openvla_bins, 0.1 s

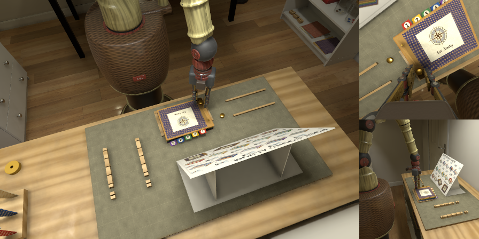R 89 -80 946, 4 52 85, -98 -14 13, 28. Base. Camera 831, -4 -52 -85

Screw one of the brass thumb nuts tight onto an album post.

128 128 128 127 108 95 53 128 128 128
